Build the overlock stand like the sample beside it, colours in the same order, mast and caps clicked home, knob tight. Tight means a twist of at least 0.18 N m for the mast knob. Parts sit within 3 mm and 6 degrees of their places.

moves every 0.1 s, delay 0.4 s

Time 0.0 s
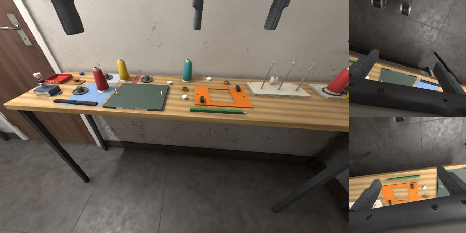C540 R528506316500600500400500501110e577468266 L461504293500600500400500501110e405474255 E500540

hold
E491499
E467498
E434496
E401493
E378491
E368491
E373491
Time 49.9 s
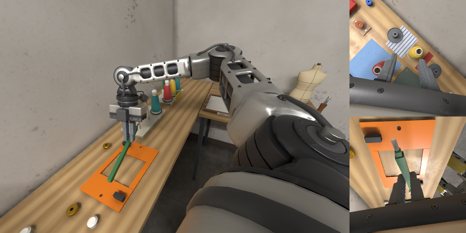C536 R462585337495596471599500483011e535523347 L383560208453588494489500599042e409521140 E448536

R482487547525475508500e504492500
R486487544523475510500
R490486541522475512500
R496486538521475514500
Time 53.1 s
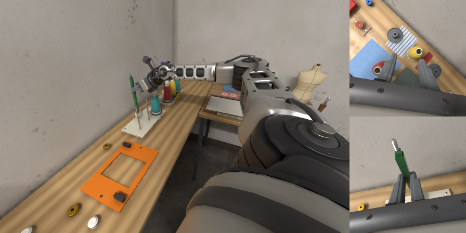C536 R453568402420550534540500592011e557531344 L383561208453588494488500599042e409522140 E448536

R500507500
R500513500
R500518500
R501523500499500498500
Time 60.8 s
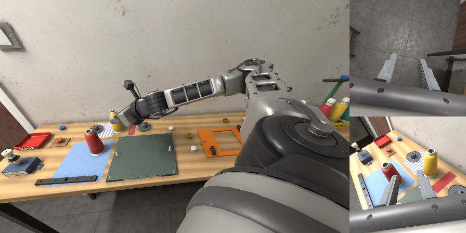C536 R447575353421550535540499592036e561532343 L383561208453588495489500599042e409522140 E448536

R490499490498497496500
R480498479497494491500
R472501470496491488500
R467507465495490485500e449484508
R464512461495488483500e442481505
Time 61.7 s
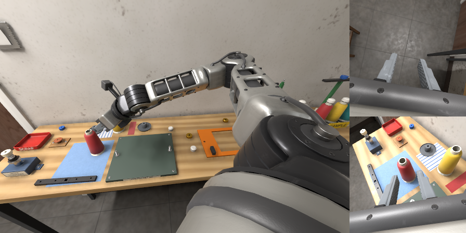C536 R436576341427565522529500596036e545527347 L383561208453588494488500599042e409522140 E448536

R471528466499489483500e442507478
R478527473499490486500e454511479
R484524481500492489500
R492514490500496494500
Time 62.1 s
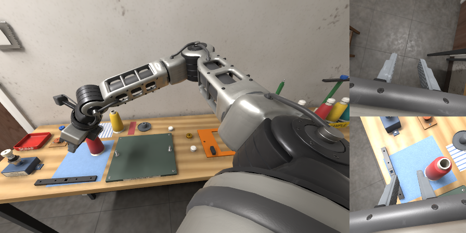C536 R420585324445583506510499600036e516522344 L383561208453588494488500599042e409522140 E448536

hold
hold
hold
hold
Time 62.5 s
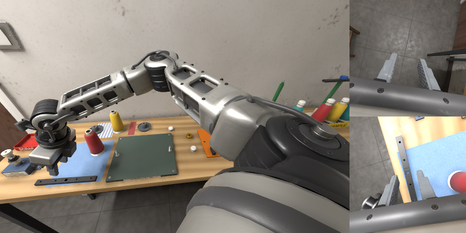C536 R410597312465594498495500600036e495526335 L383561208453588494488500599042e409522140 E448536

R500500501
R500501502
hold
R500500500
hold
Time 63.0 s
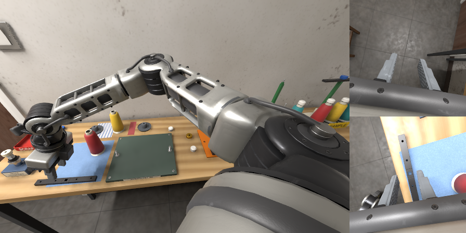C536 R409598311466594498494500600036e494527334 L383561208453588494488500599042e409522140 E448536

hold
R500511499500499500500
R499522499
R499526500
R500523500500499500500
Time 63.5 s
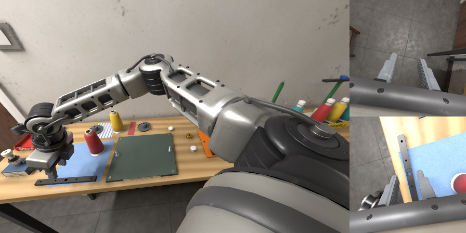C536 R409598312466594498494500600036e494527334 L383561208453588494488500599042e409522140 E448536

R500519500
R500515500
R500510500
R500506500
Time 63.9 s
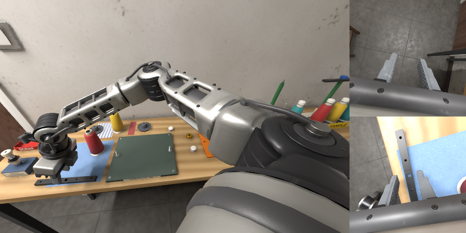C536 R409606311466594497493500600036e493531334 L383561208453588494488500599042e409522140 E448536

R500503500
R500501500
hold
R500499500500500500464
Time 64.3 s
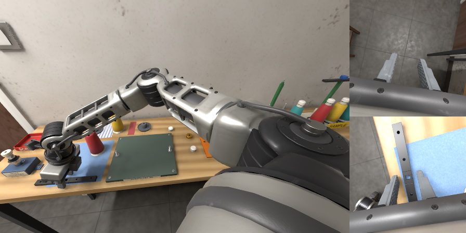C536 R409612311466594497492500600036e492535333 L383561208453588494488500599042e409522140 E448536

hold
R500500500
hold
hold
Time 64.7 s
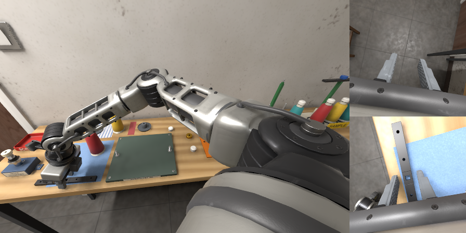C536 R409613311466594497492500600036e492535333 L383561208453588494488500599042e409522140 E448536

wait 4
R500500499
hold
hold
hold
R500483500
R502466501
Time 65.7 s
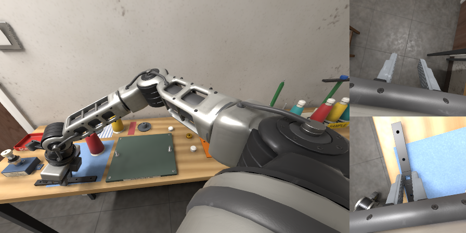C536 R409613311466594497492500600017e492535333 L383561208453588494488500599042e409522140 E448536

R512454504
R526453506e528469515
R542461510500500500500
R556472514
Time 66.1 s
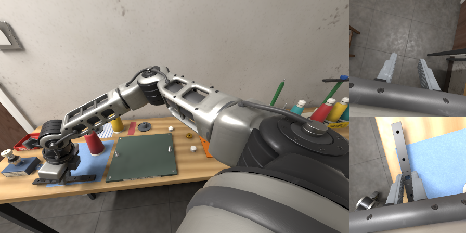C536 R409610311466594497492500600017e492534333 L383561208453588494488500599042e409522140 E448536

R562481516
R564486516
R564489516
R564490516
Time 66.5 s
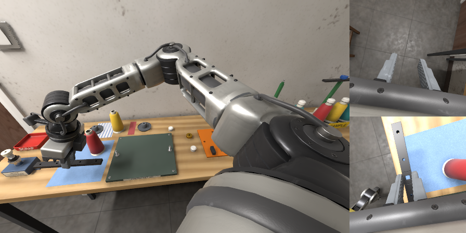C536 R423590314465594498492500600017e504522340 L383561208453588494488500599042e409522140 E448536

R564491516
R561491515
R552492513
R541493510
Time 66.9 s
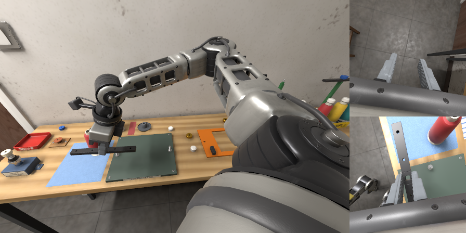C536 R450583321465594498492500600017e533520346 L383561208453588494489500599042e409522140 E448536

R523496505
hold
hold
R500501501
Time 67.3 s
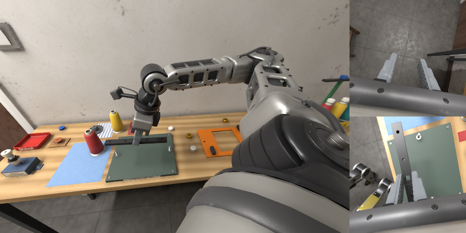C536 R474579327465594497492500600017e562525342 L383561208453588494488500599042e409522140 E448536

hold
B501500499
B505500492
B514500479
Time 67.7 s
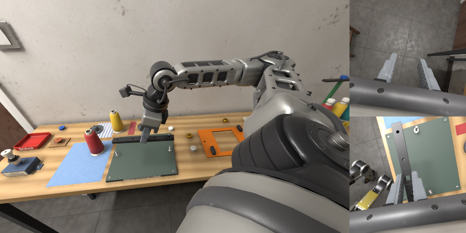C536 R478578328466594497492500600017e568528340 L383561208453588494488500599042e409522140 E448536

B524499464
R500501501 L499501502 B533498451
B540498441
L500500502 B545498433
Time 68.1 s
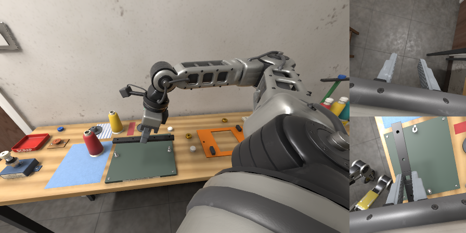C536 R478578328466594498492500600017e568528340 L383561208453588495488500599042e410522139 E448536

B548497429
B548497428
R501500501 B546497431
B542497437
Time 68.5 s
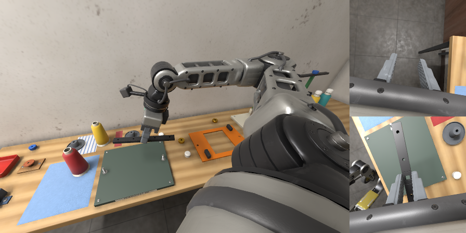C536 R478579328466594497492500600017e569528340 L383561208453588495488500599042e409522140 E448536

B536498446
B528499457
R500499499 B519499471
L501500498 B509499486
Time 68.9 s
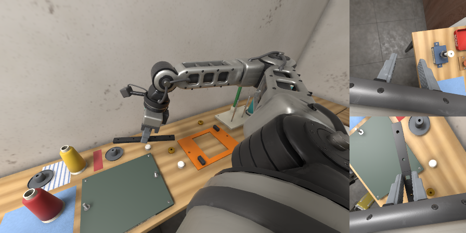C536 R479579328466594497492500600017e569528339 L383561209453588494488500599042e409521140 E448536

R499499499 L501499498
hold
L500500499
hold
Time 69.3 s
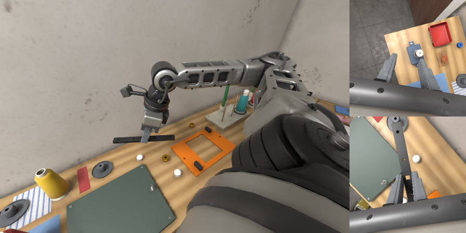C536 R479579328466594497492500600017e569528339 L383561209453588494488500599042e410521139 E448536

hold
R505485503500503500500
R511469507500507500500
R518458513500513500500
R524454519500518500500
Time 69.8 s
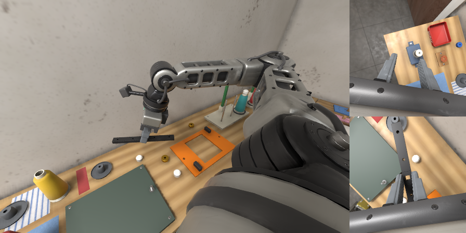C536 R478578328466594497492500600017e568528340 L383561208453588494488500599042e409522140 E448536

R531454527500522500500
R536458533500525499500
R540465538500528499500
R543471542500530500500
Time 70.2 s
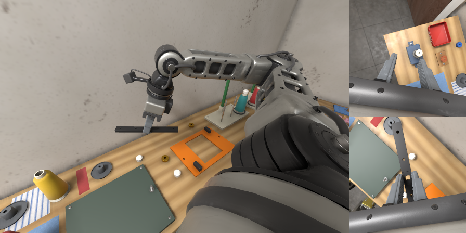C536 R483567331466594501503500600017e572528338 L383561208453588494488500599042e409522140 E448536

R545478545500532500500
R545485546500533499500
R544491547500534499500
R544495546500535499500
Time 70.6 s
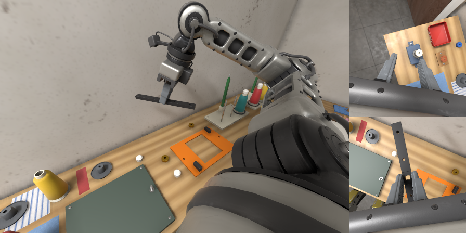C536 R498549344468594513538500592017e579530333 L383561208453588494488500599042e409522140 E448536

R543499545501534499500e502506498 Le500499500
R542503544501534499500
R540505543501534500500
R539507542501534499500
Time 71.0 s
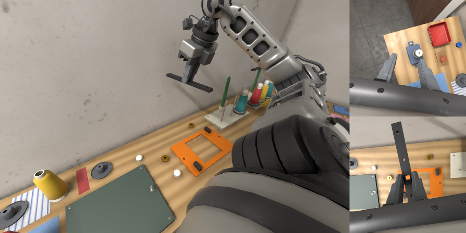C536 R517542364478594526577501564017e584533330 L383561208453588494488500599042e409522140 E448536

R538508541500534499500
R537509540500534499500
R536509539501534499500
R535510538501534499500
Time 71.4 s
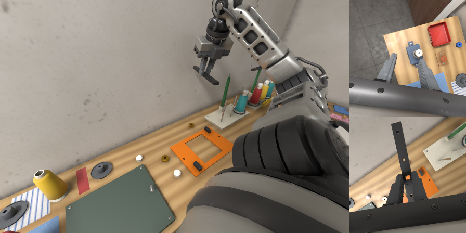C536 R535542382493594533598501518017e584535329 L383561208453588494488500599042e409521140 E448536

R534509537501534499500
R532508537501534499500
R528506534501531499500
R524504528501526499500e468479515
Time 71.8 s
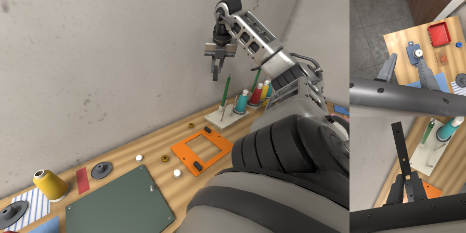C536 R551546399510594531595500468017e581532332 L383561208453588494488500599042e409521140 E448536

R515501517501516498500
hold
R502500502501501499500
hold
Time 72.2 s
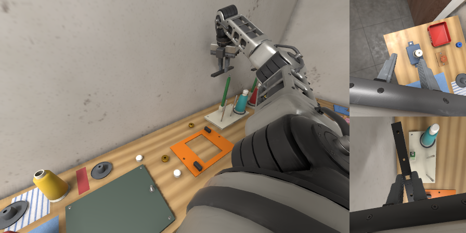C536 R565549414524595523569500427017e571526338 L383561208453588494489500599042e409521140 E448536

R502500500
R509502499
R517504497
R516505498
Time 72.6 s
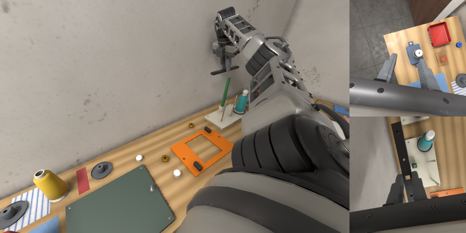C536 R569550418528594520558500418017e565522340 L383561208453588494488500599042e409521140 E448536

R509505499500500499500
R503506500
R501507500501500499500
R501509500
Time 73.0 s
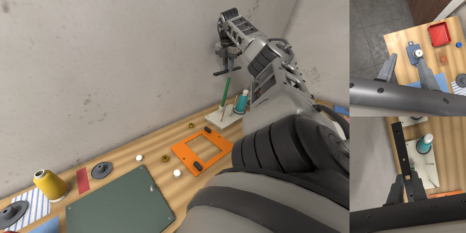C536 R573551418528594520558500418017e567523340 L383561208453588494488500599042e409521140 E448536

R500510500
R500509500
R500507500
R500505500
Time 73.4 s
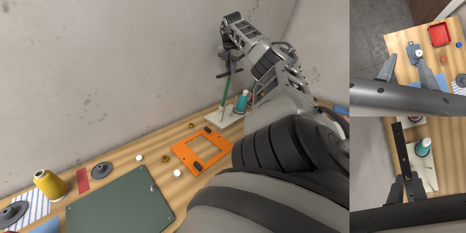C536 R575553418529593520558500418017e570524339 L383561208453588494488500599042e409521140 E448536

R500506500
R500507500
hold
hold
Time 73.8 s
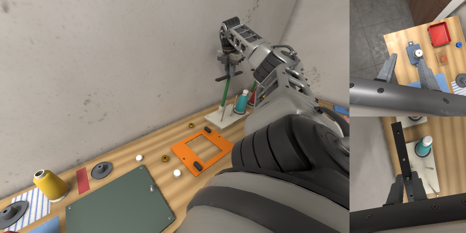C536 R575557418529593521558500418017e571526338 L383561208453588494488500599042e409521140 E448536

R501502500
R501499500
R500498500
hold
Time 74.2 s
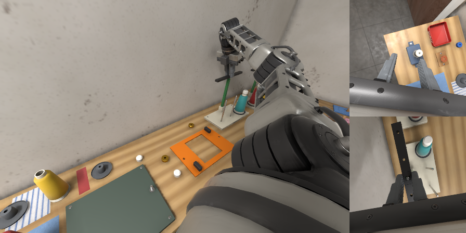C536 R575557418530593522558501418017e571526338 L383561208453588495488500599042e409521140 E448536

hold
hold
hold
R499500500
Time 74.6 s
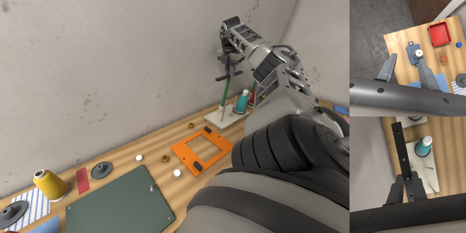C536 R575556418529593521558500418017e571526338 L383561208453588494488500599042e409521140 E448536

R499502500
R499504500
R500505500
R500504500
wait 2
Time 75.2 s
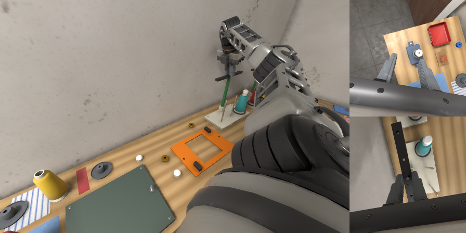C536 R575556418529593521558500418017e571526338 L383561208453588494488500599042e409521140 E448536

hold
R500502500
R500504500
hold
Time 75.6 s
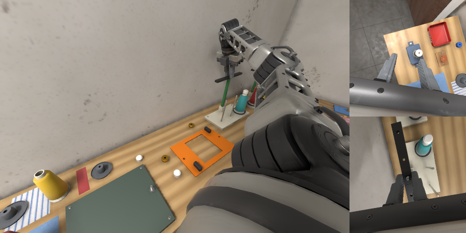C536 R575558418529593521558500418017e571526338 L383561208453588494488500599042e409521140 E448536

R500501500500501500515
hold
R500501500500500500500
hold
R500499500
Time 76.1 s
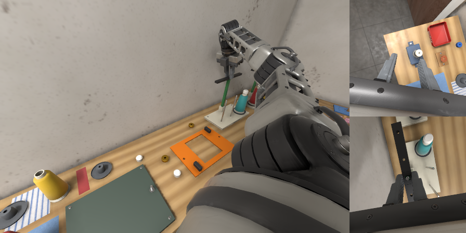C536 R575559418529593521558500418017e572527338 L383561208453588494488500599042e409521140 E448536

R500494500
R500487500
R500479500
R500475500
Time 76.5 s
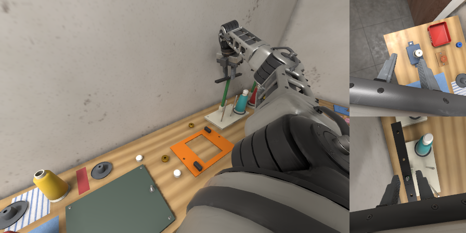C536 R575559417529593520557500418032e572527338 L383561208453588494488500599042e409521140 E448536

R500483500
hold
hold
hold
